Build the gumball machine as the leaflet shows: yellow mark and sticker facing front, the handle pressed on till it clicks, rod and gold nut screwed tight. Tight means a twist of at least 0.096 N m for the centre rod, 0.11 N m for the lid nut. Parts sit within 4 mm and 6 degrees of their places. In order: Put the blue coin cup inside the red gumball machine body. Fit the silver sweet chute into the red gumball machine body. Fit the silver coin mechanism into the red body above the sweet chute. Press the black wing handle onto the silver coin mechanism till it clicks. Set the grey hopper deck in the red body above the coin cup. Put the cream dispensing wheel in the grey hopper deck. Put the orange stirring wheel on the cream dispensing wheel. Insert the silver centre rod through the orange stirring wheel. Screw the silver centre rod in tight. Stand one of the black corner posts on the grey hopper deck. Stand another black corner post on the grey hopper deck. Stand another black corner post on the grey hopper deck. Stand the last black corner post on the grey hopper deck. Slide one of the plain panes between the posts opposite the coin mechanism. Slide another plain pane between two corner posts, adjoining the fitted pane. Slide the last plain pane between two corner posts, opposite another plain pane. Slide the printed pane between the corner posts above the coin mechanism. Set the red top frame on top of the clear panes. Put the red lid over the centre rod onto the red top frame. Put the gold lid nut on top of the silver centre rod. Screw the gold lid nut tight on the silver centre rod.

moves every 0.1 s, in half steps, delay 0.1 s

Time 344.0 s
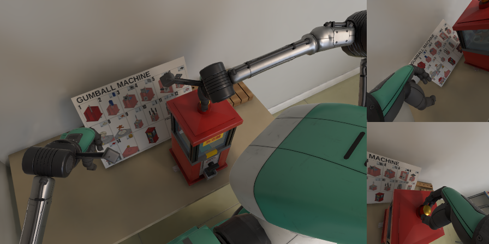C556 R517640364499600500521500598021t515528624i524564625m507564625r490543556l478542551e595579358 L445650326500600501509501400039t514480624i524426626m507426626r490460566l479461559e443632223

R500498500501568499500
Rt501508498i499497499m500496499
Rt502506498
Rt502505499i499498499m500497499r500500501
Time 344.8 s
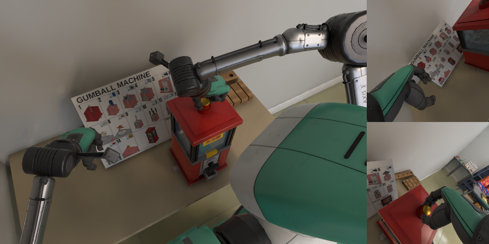C556 R517640364500600501566499575021t515528624i523564625m507565626r490543557l479541552e583579354 L445650326500600501509501400039t514480624i524426626m507426626r490460566l479461559e443632223

R503498500500496500500t500503499i500498500m500498499
R503498500500490500500t500499500i500499500m500500499r500501499
R503498500500480500500i500501500m500501500
R503498500500466500500t500499500i500502500m500502500
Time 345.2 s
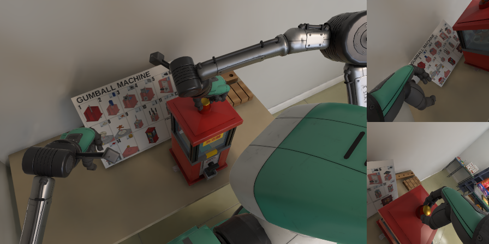C556 R517640364500600501564499577022t515527624i524564625m507565625r490542558l479541552e584578354 L445650326500600501509501400039t514480624i524426626m507426626r490460566l479461559e443632223

R503500500500442500500t499498500i500503500m500503501
R501500499500414500500t499497500i500503500m500504500e566504525
R503500500499396499500t499497500
R503498500500390500500t500499500i500502500m500503500r500499502l500499502e597528542
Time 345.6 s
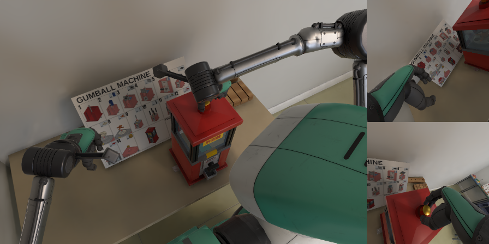C556 R518640364500600501528499596028t515525625i524567625m507568626r490543557l479541552e593579357 L445650326501600501509501400039t514480624i524426626m507426626r490460566l479461559e443632223

R501500499499390501500i500502500m500502500l500499504
R501500499499390501500r500497504l500499503e599558546
R500500500499390501500r500498504
R500500500499390501500i500501500r500498504l500500502e577576539
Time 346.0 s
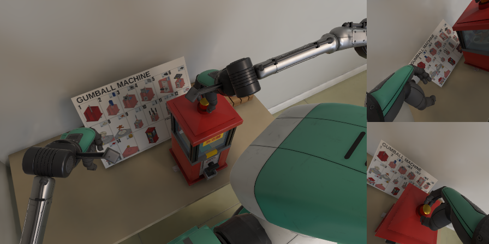C556 R518640364500600501451499587032t515523625i524569625m507571626r490541560l478540555e612587367 L445650326500600501509501400039t514480624i524426626m507426626r490460566l479461559e443632223

R500500500497388503500r500500502
R500500500497388503500r500500502e541574530
R501500501497390503500r500500502l501500502
R501500501499390501500r500500502
